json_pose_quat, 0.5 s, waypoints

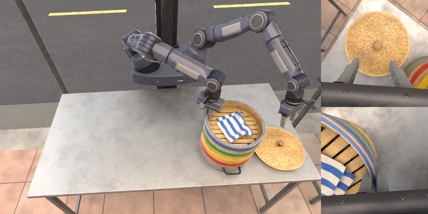R 512 150 984, 0 0 -100, -59 -81 0, 7. L 553 540 946, 20 13 -97, 49 -87 -2, 61. Base. Camera 1144 -93 1796, -65 2 -76, 6 100 -2
{"right": {"position": [0.512, 0.150, 0.984], "rotation": [0.001, 0.951, -0.309, 0.001], "gripper": 0.007}, "left": {"position": [0.553, 0.540, 0.946], "rotation": [0.039, -0.961, -0.250, -0.115], "gripper": 0.061}, "base": [0.000, 0.000, 0.000]}

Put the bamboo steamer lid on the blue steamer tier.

{"right": {"rotation": [-0.001, 0.951, -0.309, 0.001], "gripper": 0.028}, "left": {"rotation": [0.040, -0.961, -0.250, -0.115]}}
